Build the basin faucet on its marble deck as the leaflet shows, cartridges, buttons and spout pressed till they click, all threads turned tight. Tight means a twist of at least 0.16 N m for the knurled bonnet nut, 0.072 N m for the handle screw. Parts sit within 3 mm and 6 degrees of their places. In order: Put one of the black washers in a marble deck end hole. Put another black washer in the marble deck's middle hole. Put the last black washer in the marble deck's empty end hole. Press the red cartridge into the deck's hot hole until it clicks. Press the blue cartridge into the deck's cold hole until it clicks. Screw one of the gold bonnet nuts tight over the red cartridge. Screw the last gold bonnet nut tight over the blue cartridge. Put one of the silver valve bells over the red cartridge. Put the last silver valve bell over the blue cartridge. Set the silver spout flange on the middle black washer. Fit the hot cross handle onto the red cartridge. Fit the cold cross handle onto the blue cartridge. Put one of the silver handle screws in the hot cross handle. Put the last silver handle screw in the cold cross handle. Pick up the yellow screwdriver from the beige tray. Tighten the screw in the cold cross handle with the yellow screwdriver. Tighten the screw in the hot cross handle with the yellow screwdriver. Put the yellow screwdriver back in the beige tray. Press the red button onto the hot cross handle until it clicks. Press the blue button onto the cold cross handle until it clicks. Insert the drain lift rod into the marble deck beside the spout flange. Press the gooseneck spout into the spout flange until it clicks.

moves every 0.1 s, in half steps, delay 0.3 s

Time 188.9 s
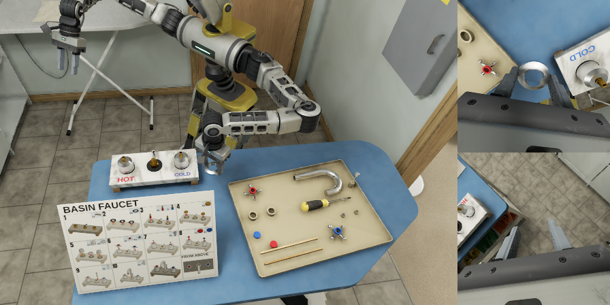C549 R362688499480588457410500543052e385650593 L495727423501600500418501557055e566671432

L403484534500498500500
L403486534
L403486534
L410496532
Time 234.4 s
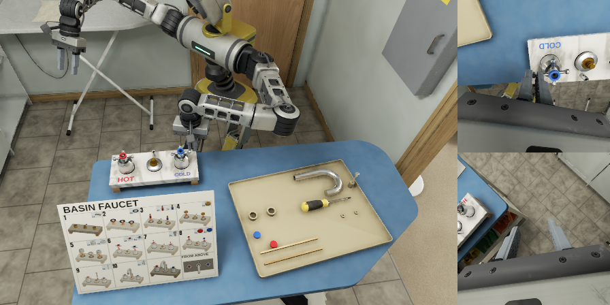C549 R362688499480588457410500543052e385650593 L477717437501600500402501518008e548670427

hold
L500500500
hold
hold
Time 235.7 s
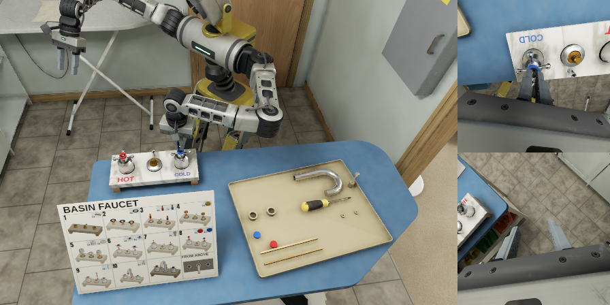C549 R362688499480588457410500543052e385650593 L468722440500600500402500519008e539671426

L500508500
hold
hold
L500500500500500500510
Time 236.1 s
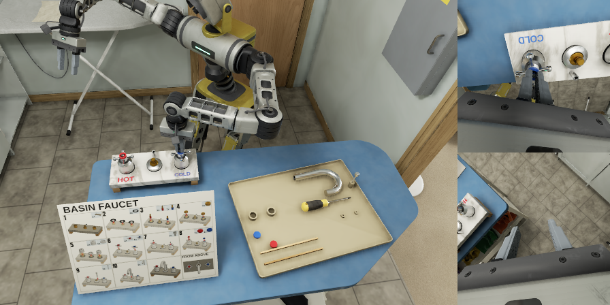C549 R362688499480588457410500543052e385650593 L468725440500600500402500519008e539673426

L500500500500500500508
L500496500
L503476499e502484501
L508456494500496500503e510474501
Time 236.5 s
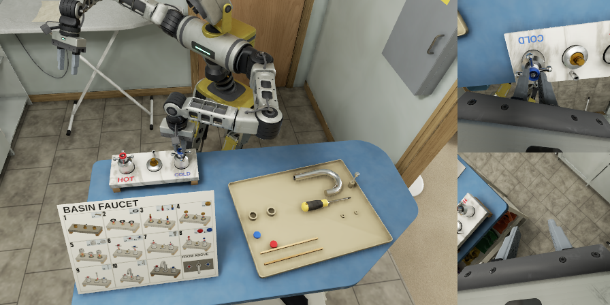C549 R362688499480588457410500543052e385650593 L468725440500600500402500519018e539673426

L530454478500482500500
L557464460500466500503
L576490449502456501500
L582516443500452500504
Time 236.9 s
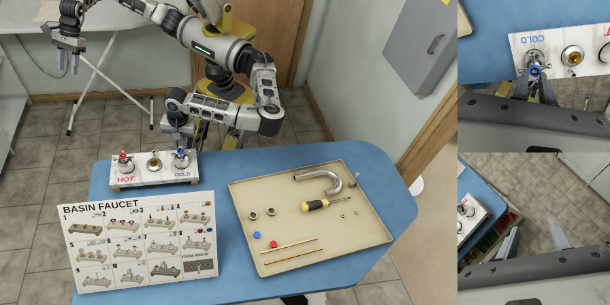C549 R362688499480588457410500543052e385650593 L469719439500600500401500517019e540670426

L584530441501450498500
L584530441501450498503
L584530441500450500500
L584530441500450500503
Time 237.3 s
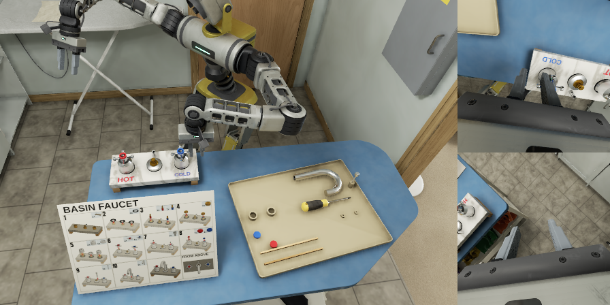C549 R362688499480588457410500543052e385650593 L486718428499600500401499483026e556670428

L584530441501452498500
L582530441499452497503
L582530441498450499500
L584528441500450500504
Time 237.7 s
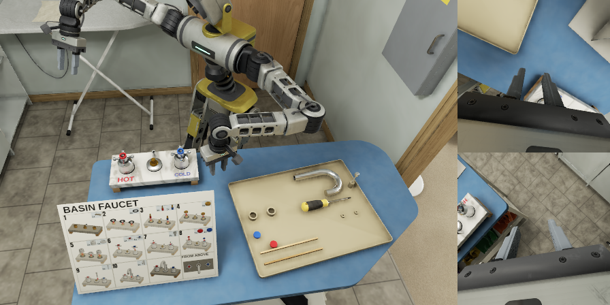C549 R362688499480588457410500543052e385650593 L505725416499600501415500448032e573674435

L584528441500452500500
L584528441498452499503
L584530441498450499500
L584530443500450500503
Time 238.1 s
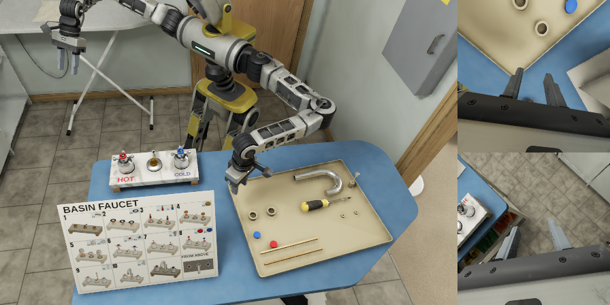C549 R362688499480588457410500543052e385650593 L523731403500600501440500420039e583675441

L579528444500452500500
L574526446498456499500
L560520459498466499500
L540512473500476500500
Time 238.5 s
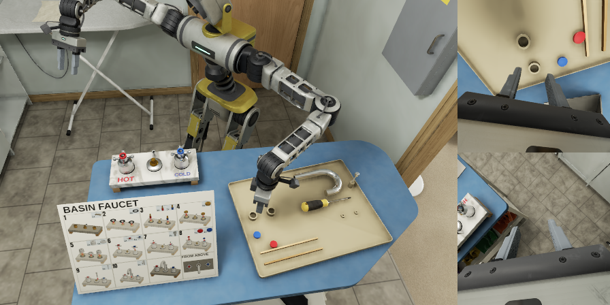C549 R362688499480588457410500543052e385650593 L542738391499600500473500404045e588676445

L520506485501488498500
hold
hold
hold
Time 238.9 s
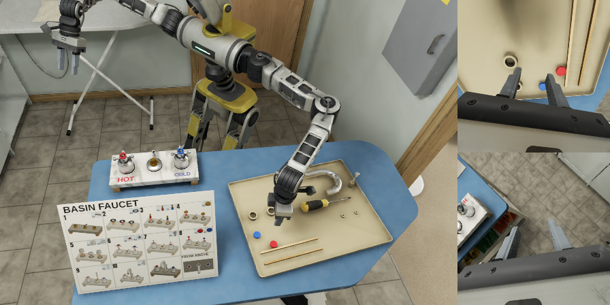C549 R362688499480588457410500543052e385650593 L553742383499600500496500400045e588677446

B500500501
B500500510
B500500525
R501500498 L502500501 B500500542
L504500501 B500500555
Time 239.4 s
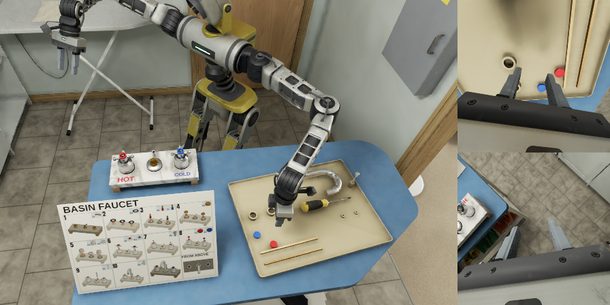C549 R362688499480588457410500543052e385650593 L554742383500600500496500400045e588677445

R503500497 L504500501 B500500563
B500500564
B500500558
L500500500500498500500 B500500547
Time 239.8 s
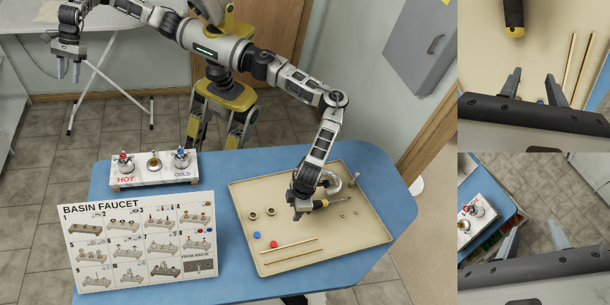C549 R368688483485588455405500532052e381650579 L572742390500600500508500400045e599677456

R497500501 L498500499 B500500532
L498500499500500500500 B500500514
R497500503 L496500499
hold
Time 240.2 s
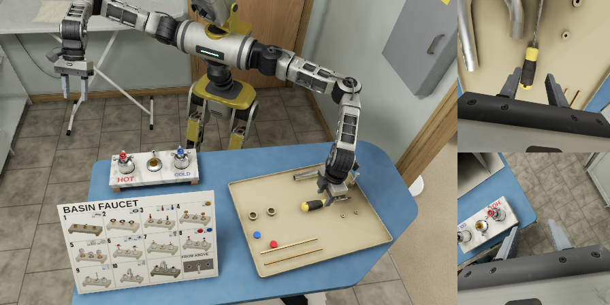C549 R381688460493588453401500515052e377650557 L598742405500600500525500403045e613677474

hold
hold
L496518499
L492534498
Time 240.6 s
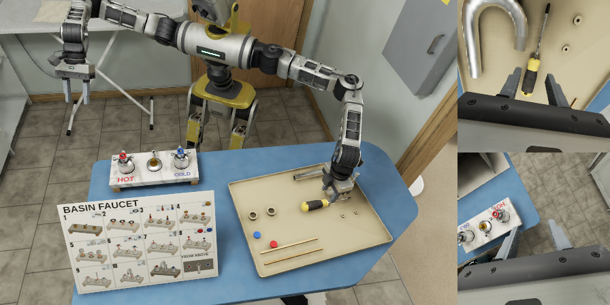C549 R383688457494588453401500513052e376650554 L601742407500600500528500404045e615677477

L494542498
L496542499500502500500
L498540499
L497538501
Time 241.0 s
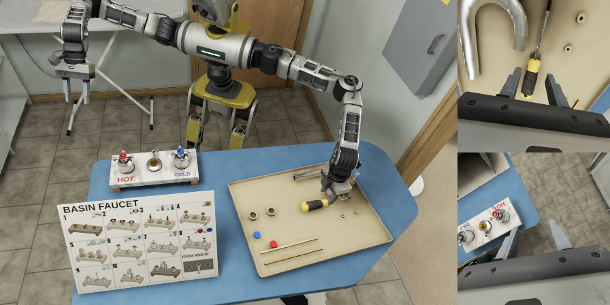C549 R383688457494588452401500513052e376650554 L600746406500600500528500404045e614677476

L499528502
L500518500
L501510498
L500504500
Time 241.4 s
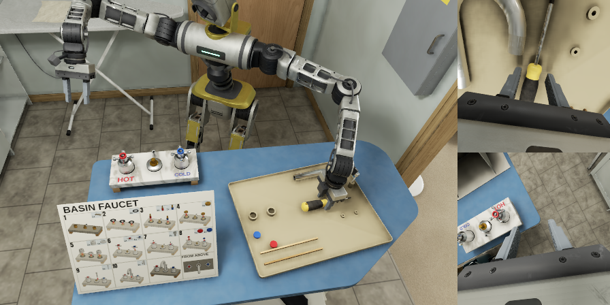C549 R383688457494588453401500513052e376650554 L600754406500600500527500404045e613679474

hold
L500498500500500500460
L500498500500500500460
L500500500500500500464
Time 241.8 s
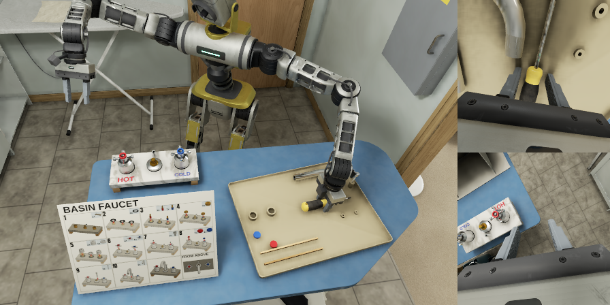C549 R383688457494588453401500513052e376650554 L600757406500600500527500404045e613680473

hold
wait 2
L500478500
L497452501
L491428503499502502500
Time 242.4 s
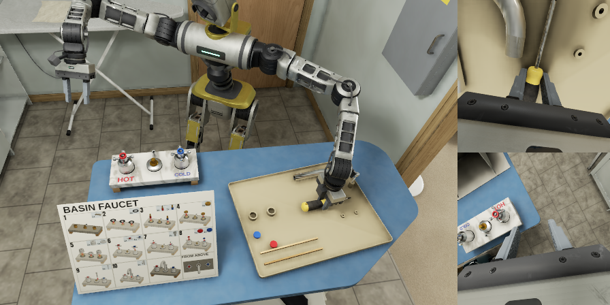C549 R383688457494588453401500513052e376650554 L600757406500600500527500404026e613680474

L478414510500506506500
L458416520505512512500
R502498501 L438426528508516515500
R518488504500494500500 L424436534506520519500
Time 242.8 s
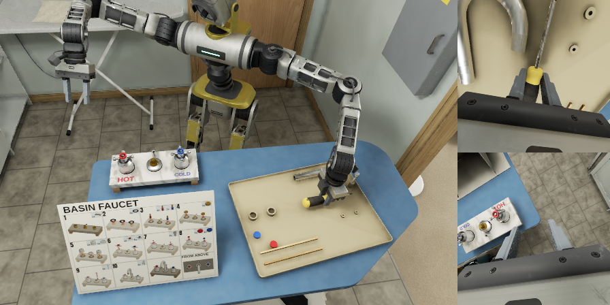C549 R383688457494588453401500513052e376650554 L599748407500600500526500404026e614678476

R538474506499488502500 L418440538508522521500
R561458507499482502500 L416442538508522521500
R575448510499476502500 L416442538508522521500
R583442510497474503500 L416444538508524521500
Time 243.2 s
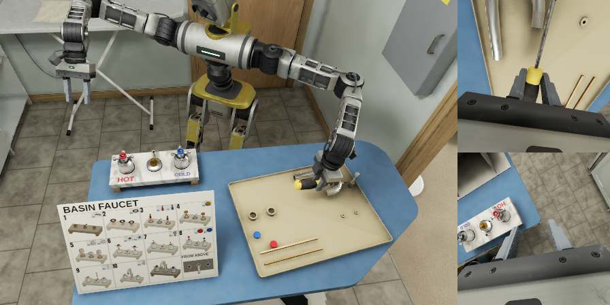C549 R385687458495588453401500511052e377650554 L587731412489599504515505401026e616676478

R584440513497472503500 L416442540508524521500
R584442513499472502500e518464491 L416442540508522521500
R585442511499472502500 L418442538508522521500
R585442511497474501500 L418442538508522521500e485490476
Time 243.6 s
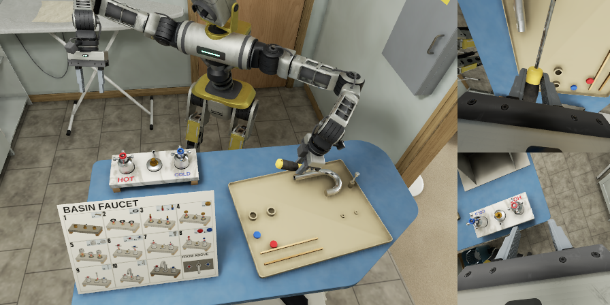C549 R400676460501587451400498495052e378646554 L569719420475596512497511401026e615675477

R584442513497474501500e510476495 L418440538508522521500e481486473
R584442513499472504500e525464481 L418440538508522521500
R585442511499472504503 L420442539508522521500
R585440511499474502500 L420442539508522521500
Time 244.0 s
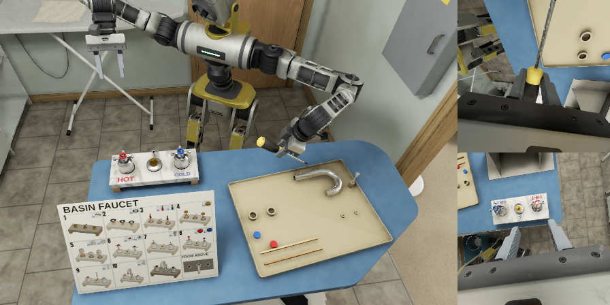C549 R418663463509587451403496475052e382638552 L550706428463590522478514404026e612674473

R584442513499474502500 L419440541508522521500
R582442512497472501500 L419440541508522521500
R584442513497472501500 L420440539508522521500
R584440513497474501500e543460476 L420440539506522521500
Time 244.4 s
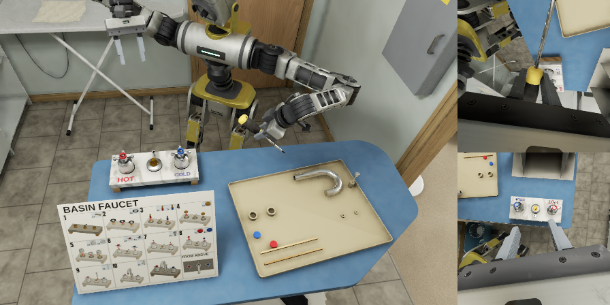C549 R437650466517586452411493456052e388630547 L533693437454582533460514410026e607672465

R584442513497474503500e550460476 L420440539506522521500
R587444511497472503500e552464471 L422440540507522523500
R586452507499472502500e551470466 L422440538508522521500
R582484495499478502500 L427442537508522521500
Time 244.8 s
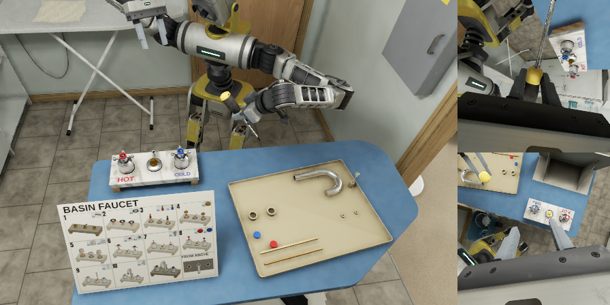C549 R453639469524586455420491440055e396622541 L517682444449574544445512417026e598669457

R573518484497484501500 L431446536506520519500
R549532480498490499500 L447460527506514515500
R525530483 L463472517503508509500
R509518490 L482486509503504505500
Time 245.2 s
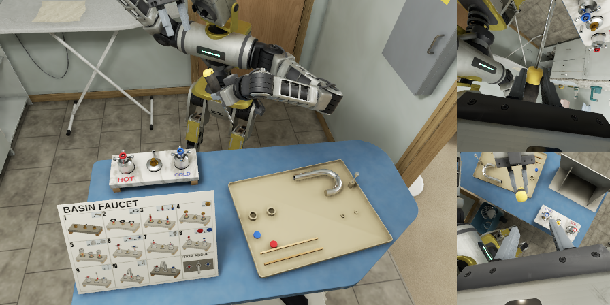C549 R473629471531586460435488425055e408615535 L498667453447562558429504430026e585667448

hold
R500502500 L500500500499500502500
hold
R500502500
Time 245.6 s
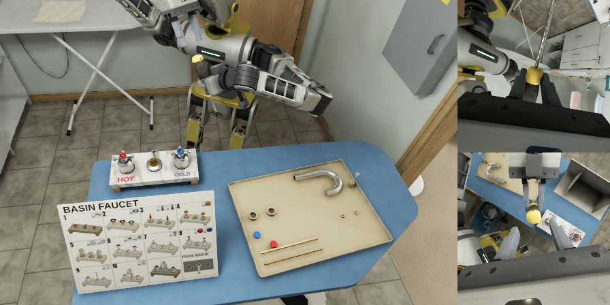C549 R481634468533586461438488422055e410615530 L489661457447557563423501436026e577665445

R504516493
R511532485
R516542478502500501500
R518548476
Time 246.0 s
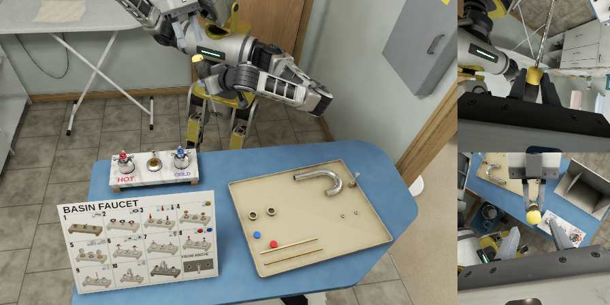C549 R481635468533586461438488422055e410615530 L489661458447556563423500436026e577665445

R520550477e507504484
R518548478e507502485
R514540482
R513532487
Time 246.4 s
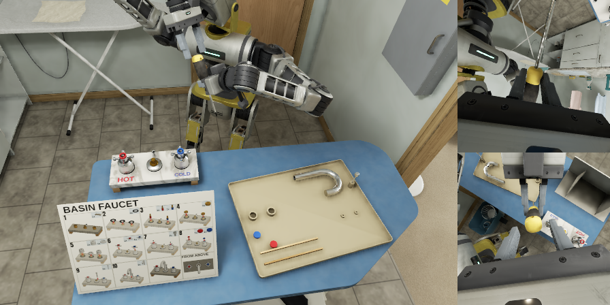C549 R484643464533586461438488422055e410616526 L489661457447556563423500436026e577665445

R510524489
R507520492
R504512495
hold
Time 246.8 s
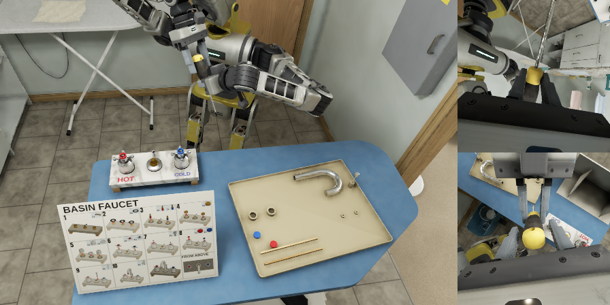C549 R487652460533586461438488422055e412617523 L489661457447556563423500436026e577665445

hold
R500498500500500500495
hold
hold
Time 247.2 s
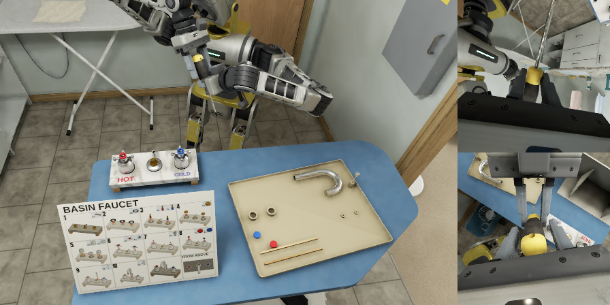C549 R488655458533586461438488422055e412617522 L489661457447556563423500436026e577665445

R500500500500500500460
R500500500500500500460
R500500500500500500490
R500500500500500500490
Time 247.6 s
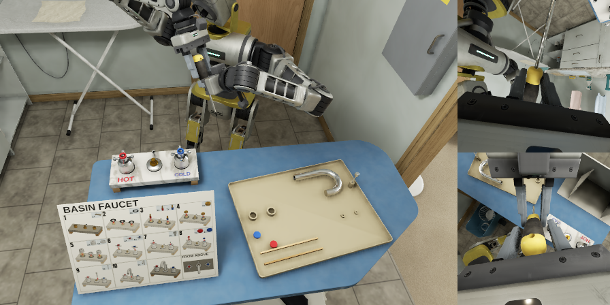C549 R488655458533586461438488422050e412617522 L489661457447556563423500436026e577665445

R500500500500500500490
hold
hold
hold
hold
L500500500500500500524
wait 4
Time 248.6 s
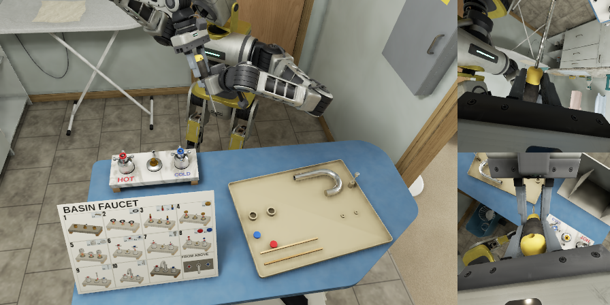C549 R488655458533586461438488422031e412617522 L489661458447556563423500436028e577665445

hold
L507492492
L520480477
L534472461496502499500
L543470447492506499500
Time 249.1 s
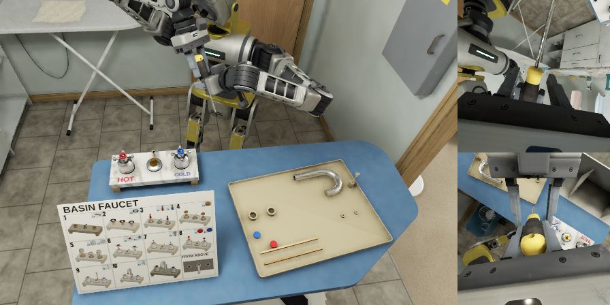C549 R488655458533586461439488422031e412617522 L489661457447556563423500436050e577665445

R498502499499492502500 L543482447484512499500
R496508494498480508500 L535504457475518498500
R490514491495466515500 L526520464471520499500
R487520487495454522500 L523526468470520501500
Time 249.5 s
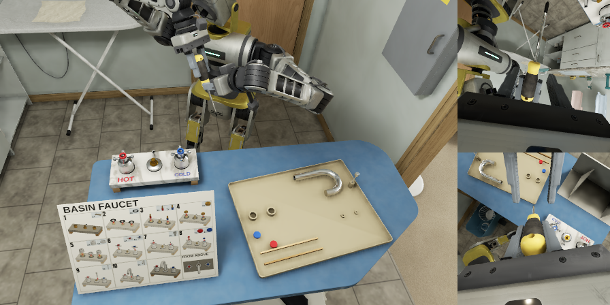C549 R488655458533586462439488422031e412617522 L497655448449559562421497438050e577663445

R486524485494446523500 L523528469468520500500
R485524482494442523500 L523528469469522498500e503488505
R484524484494442523500e501524471 L523526469469522498500e506480506
R484524484495442522500e503522472 L523524468469520498500e510482508
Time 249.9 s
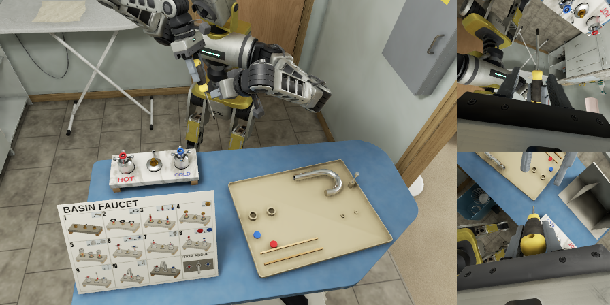C549 R486658456532589468466479408031e411621517 L503659440458572555413486452050e575661445

R484524484495440522500e504524470 L523526468471520499500e514484509
R482524484495440522500e506524470 L523526468471520499500e515484511
R484524484493440521500e509524473 L523524468468520500500e518486510
R484524484494440519500e509522473 L523524468468520500500e519486513
